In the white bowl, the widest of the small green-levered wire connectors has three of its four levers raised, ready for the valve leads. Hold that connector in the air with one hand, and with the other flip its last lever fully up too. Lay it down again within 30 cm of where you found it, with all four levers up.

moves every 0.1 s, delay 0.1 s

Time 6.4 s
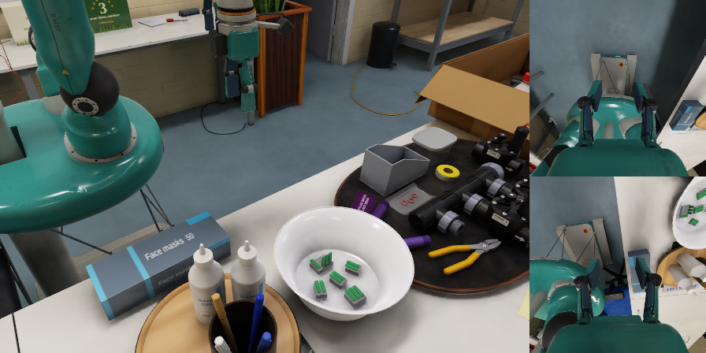C538 R490578406499600501541501409058e422497397 L465572509500600500557500418036e394505519

R520504467499519499500
R519504469499519499500
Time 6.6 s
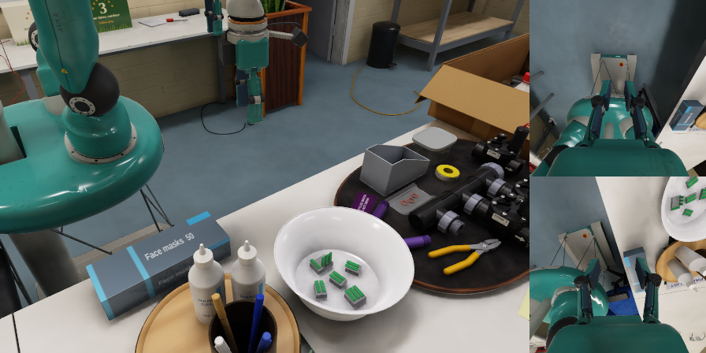C538 R495579397500600500525500403058e426498398 L465572509500600500557500418013e394505519

R518506470499519500500
R518507472500519500500
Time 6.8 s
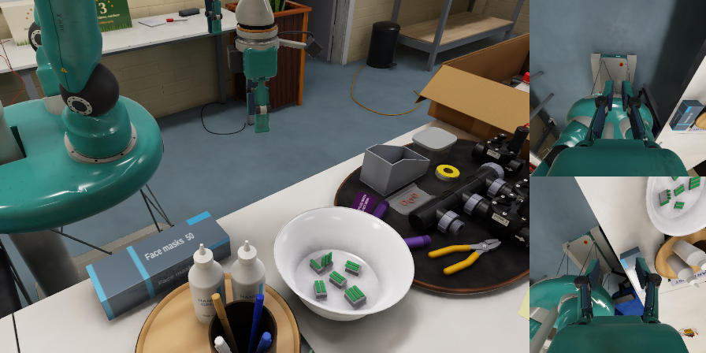C538 R498580393499600500514500401058e430499397 L465572509500600500557500418013e394505519

R518508473500519500500
R517510474499518500500
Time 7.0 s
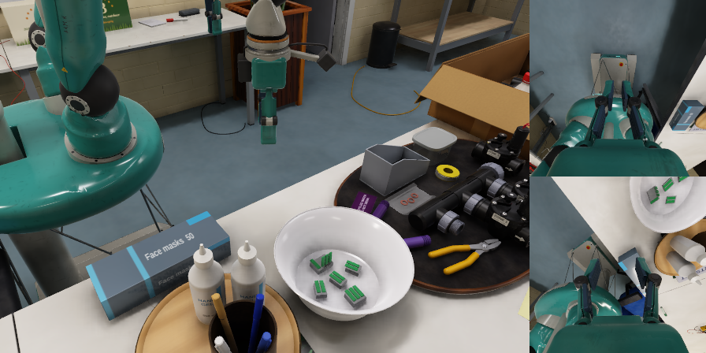C538 R503583385499600501496501400058e435501397 L465572509500600500557500418013e394505519

R517512476499518499500
R517513478499519499500
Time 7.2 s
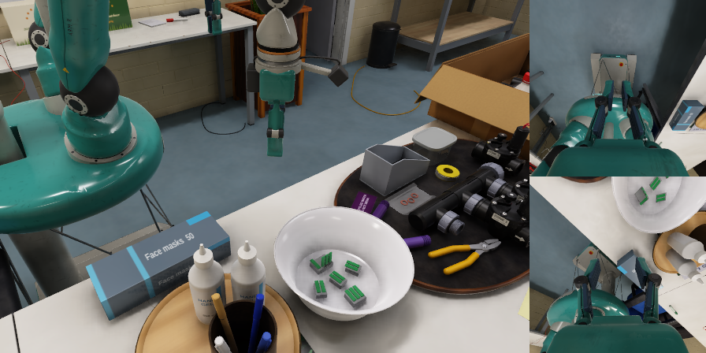C538 R506585381499600500486500401058e440503395 L465572509500600500557500418013e394505519

R517515479499519500500
R516518480500519500500
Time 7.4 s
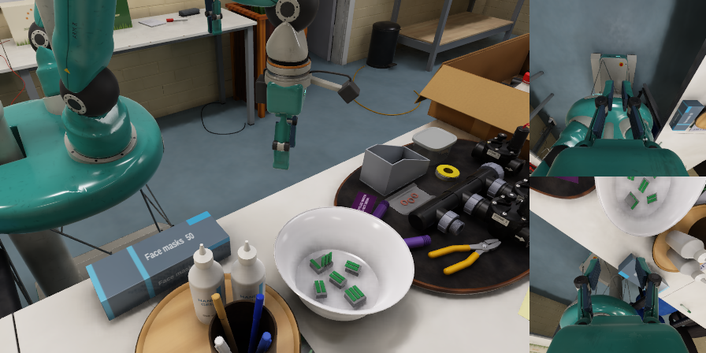C538 R510589377499600500472500404058e444505394 L465572509500600500557500418013e394505519

R516520481500519499500
R516522482499518499500
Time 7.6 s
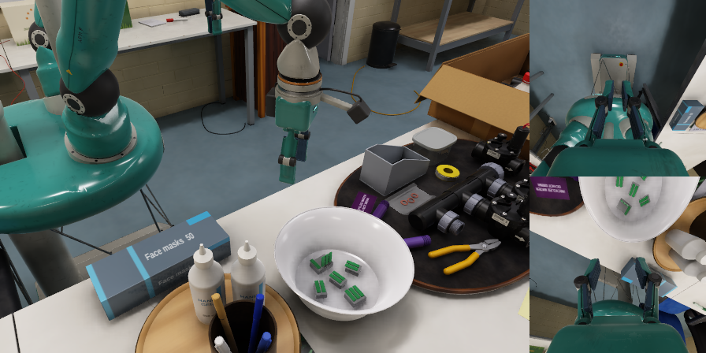C538 R514594372500600500455500411058e449508392 L465572509500600500557500418013e394505519

R516524484499518500500
R516527485500519500500
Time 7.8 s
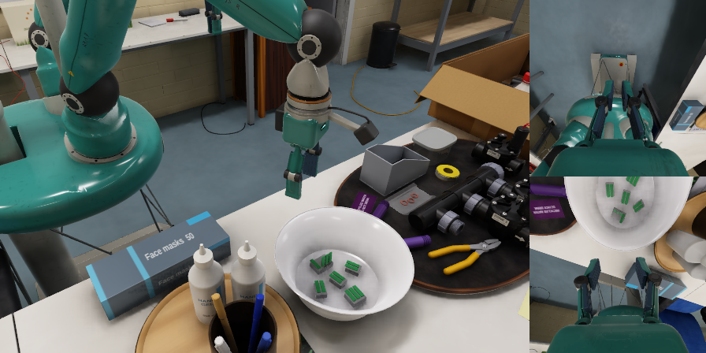C538 R518600368499600500443500418058e454512390 L465572509500600500557500418013e394505519

R516530487500518499500
R515532489500518499500
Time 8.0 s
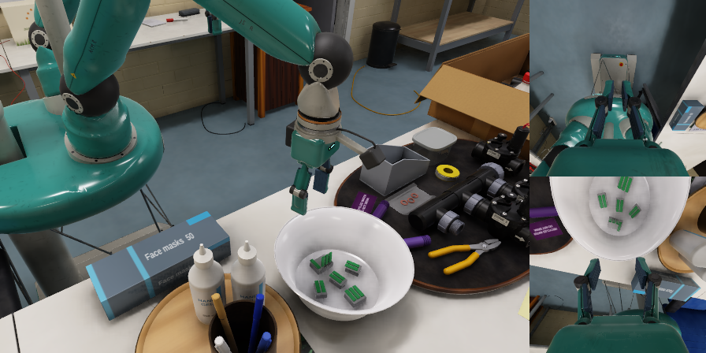C538 R520606366500600500435500424058e459517387 L465572509500600500557500418013e394505519

R514531491500516500500
R513530492499514500500
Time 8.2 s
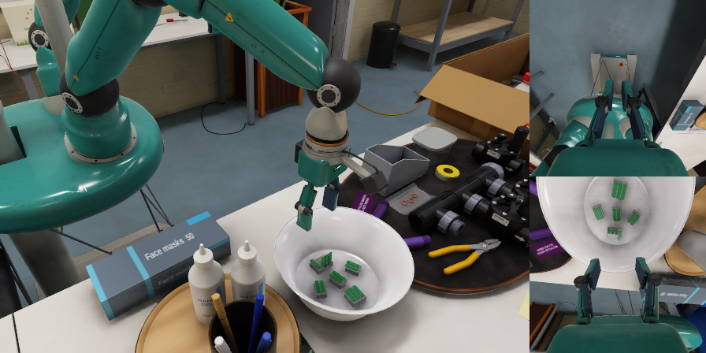C538 R523613364499600501426500433058e463522386 L465572509500600500557500418013e394505519

R511526494499511499500
R508519496500507499500
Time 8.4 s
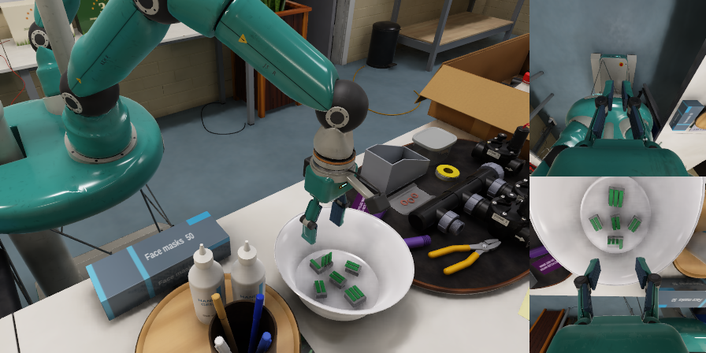C538 R526620363500600500419500441058e467526384 L465572509500600500557500418013e394505519

R505511497500503499500
R502506498
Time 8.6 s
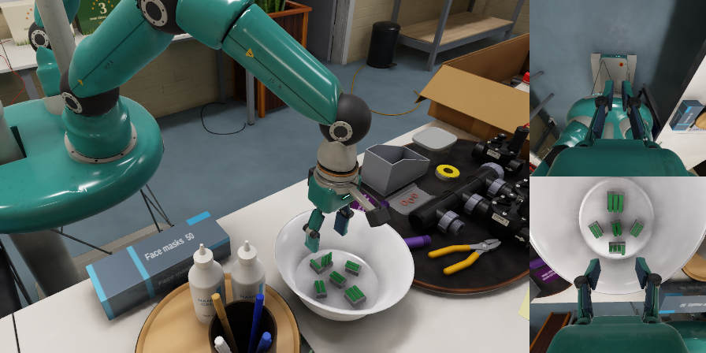C538 R527622362500600500418500443058e468528384 L465572509500600500557500418013e394505519

hold
R500499500500500500500
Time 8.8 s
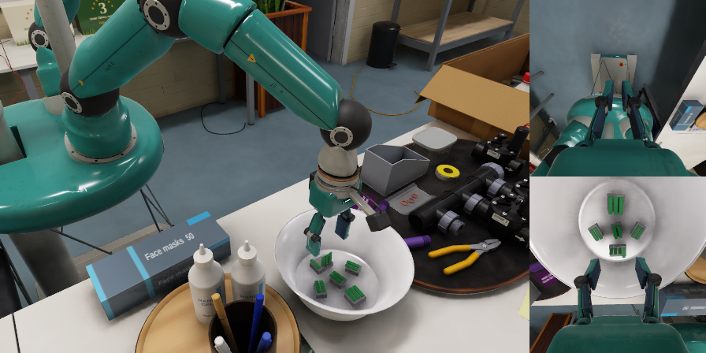C538 R528623362500600500418500443058e469529384 L465572509500600500557500418013e394505519

hold
hold
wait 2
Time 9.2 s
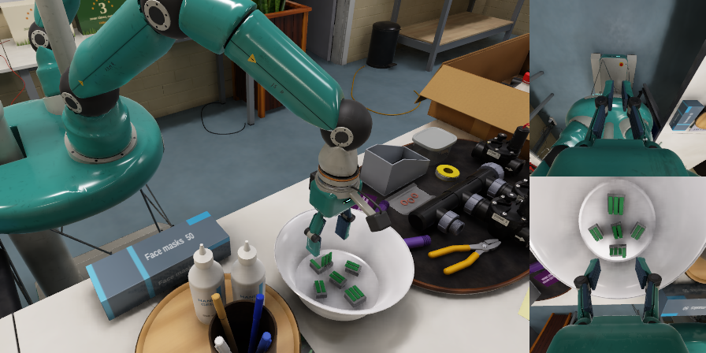C538 R528623362500600500418500443058e469529384 L465572509500600500557500418013e394505519

hold
R499497500 L499497499
hold
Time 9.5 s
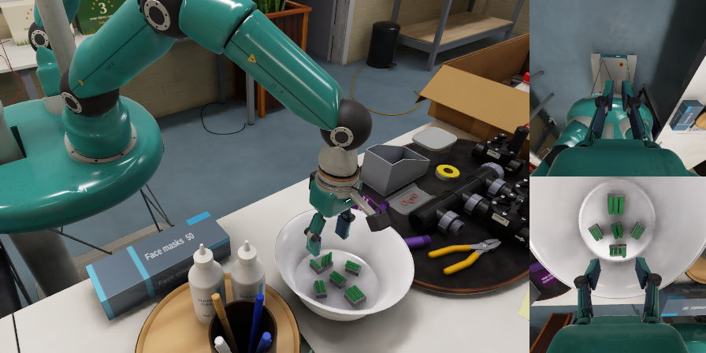C538 R527622362500600500418500443058e469529384 L465572509500600500557500418013e394505519

L500498500
L500499500
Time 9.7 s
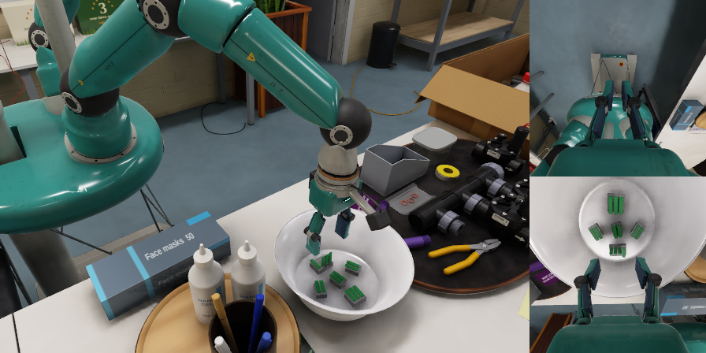C538 R527622362500600500418500443058e468529384 L465572509500600500557500418013e394505519

hold
R500500500
R499506500
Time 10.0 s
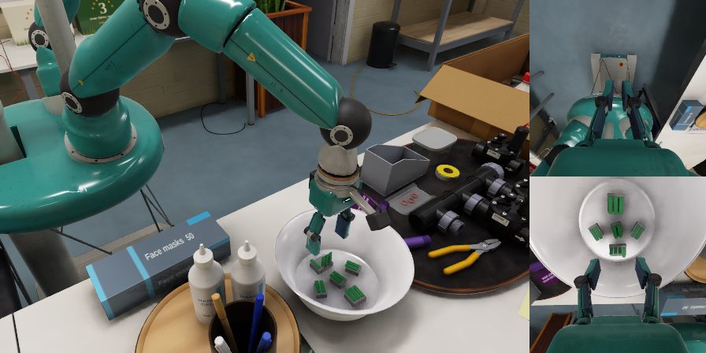C538 R527622362500600500418500443058e469529384 L465572509500600500557500418013e394505519

R499512501
R499520501
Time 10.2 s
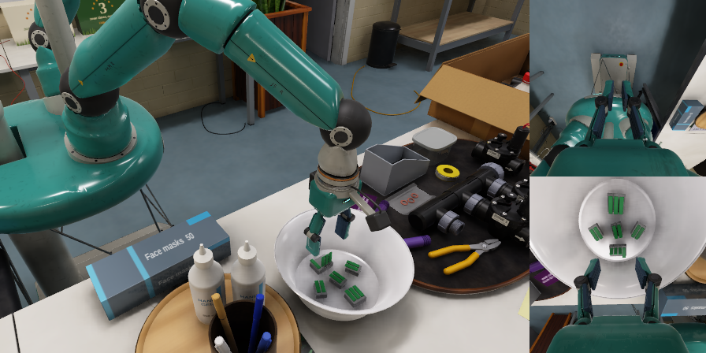C538 R527625362500600500418500443058e469530383 L465572509500600500557500418013e394505519

R499525501
R499525501
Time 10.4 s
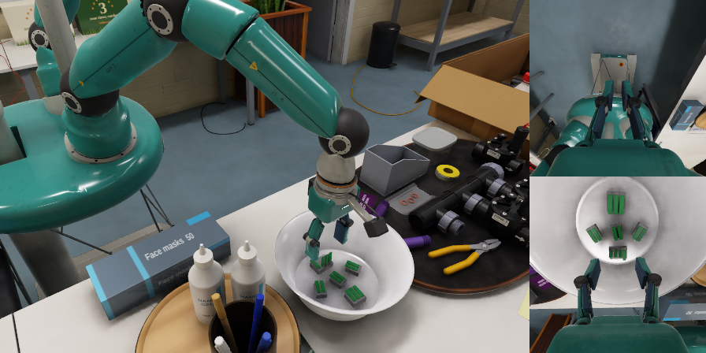C538 R527631362500600500418500443058e471532383 L465572509500600500557500418013e394505519

R499521500
R500515500
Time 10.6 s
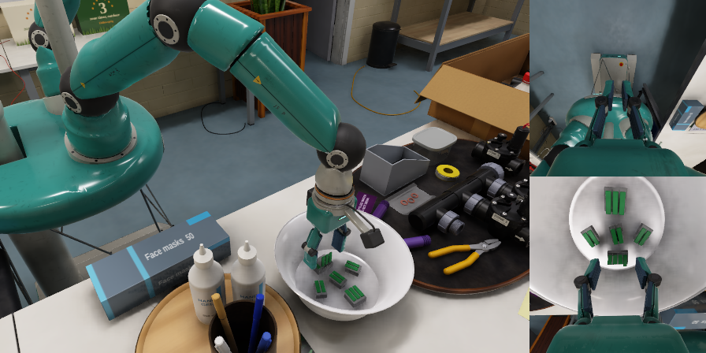C538 R527635363500600500418500442058e472535382 L465572509500600500557500418013e394505519

R500510500
R500505499
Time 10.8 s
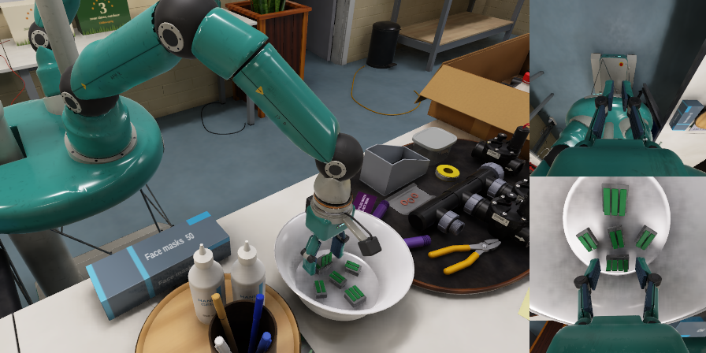C538 R527639363500600500418500443058e473536382 L465572509500600500557500418013e394505519

R499502499
hold
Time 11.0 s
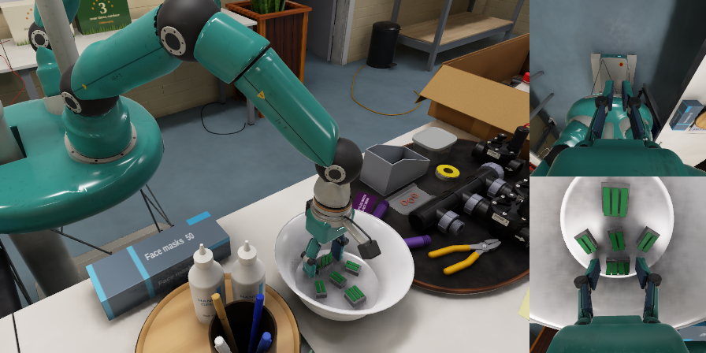C538 R527639363500600500418500443058e473537382 L465572509500600500557500418013e394505519

hold
R500499500500500500460
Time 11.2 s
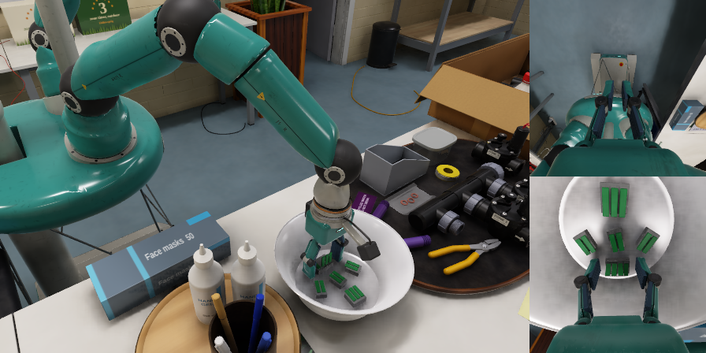C538 R527639362500600500418500443058e473537382 L465572509500600500557500418013e394505519

R500499500500500500460
R500499500500500500460
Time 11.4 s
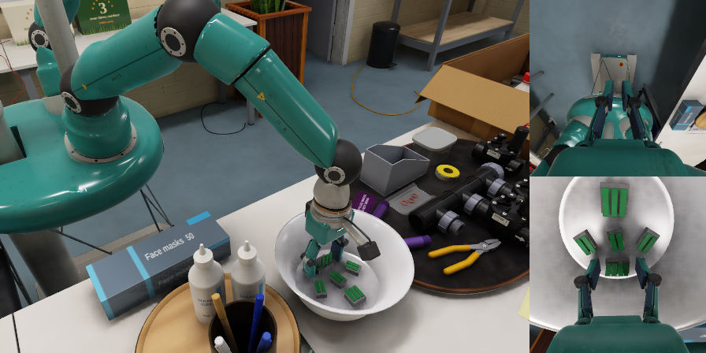C538 R527639362500600500418500443055e473537382 L465572509500600500557500418013e394505519

R500498500500500500460
R500498500500500500460
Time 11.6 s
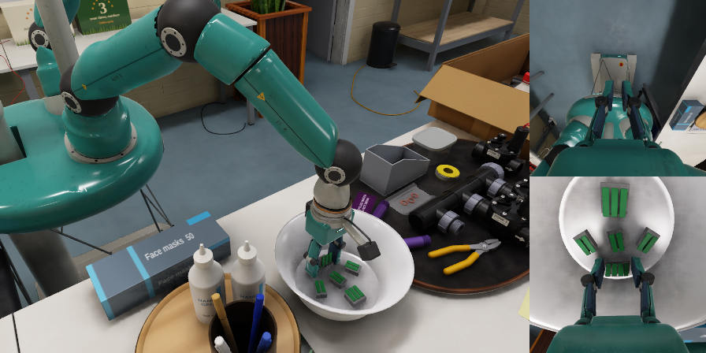C538 R527639363500600500418500443038e473537382 L465572509500600500557500418013e394505519

R500499500500500500490
R499499500500500500490
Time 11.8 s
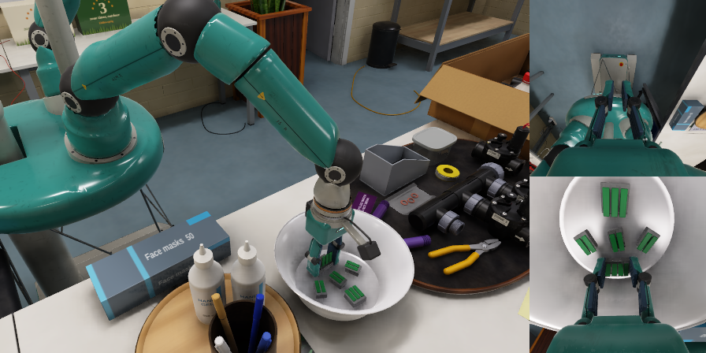C538 R527639363500600500418500443037e473537382 L465572509500600500557500418013e394505519

R499494500500500500490 L501498497499500499500
R500487499 L503497494498500498500
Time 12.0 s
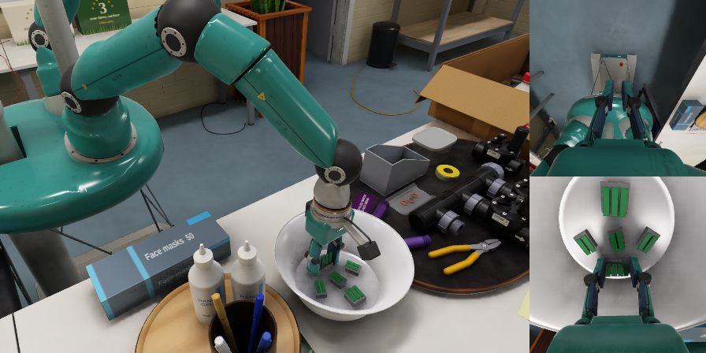C538 R527638363500600500418500443037e473536382 L465571508501600499557498418013e394505518

R498475500 L505496488495500497500
R496461502 L508495482493501496500
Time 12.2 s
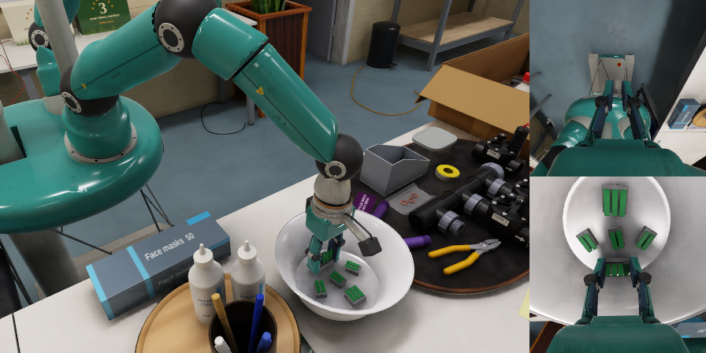C538 R527634362500600500418500443037e472534382 L466571506503600496557495418013e394505518

R491452505500501500500 L510494479491501494500
R486449508501501501500 L510494479489501493500
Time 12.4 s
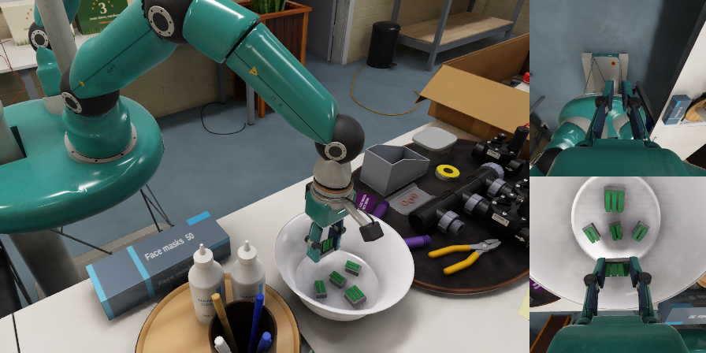C538 R524621364500600500418500443037e467527384 L469570500508599488556485418013e394505518

R483448509 L509495480489501493500
R481448510502501502500 L509495482489501493500
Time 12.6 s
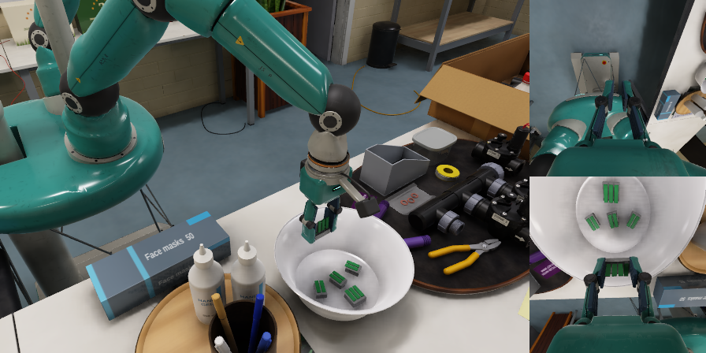C538 R521610366500600501418500443037e462520386 L471569496513597480554476419013e393504518

R481451514503502502500 L509495482489501493500
R481454521503501502500 L509494483489501493500
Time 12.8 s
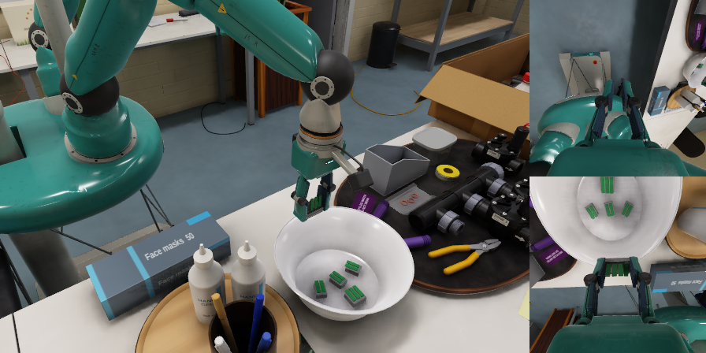C538 R518602368499600502417500445037e456514388 L473568493516595474553469421013e393504519

R482458529503501503500 L509495483489501493500
R483464537504501503500 L508496483489501492500
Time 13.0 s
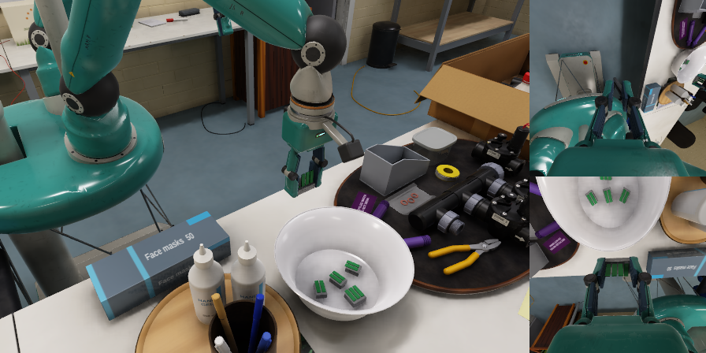C538 R513591376497600504416500445037e450509391 L475567489522591464550458424013e392504519

R484471543504501503500 L508496483489501493500
R485478548505501503500 L508496483489501493500
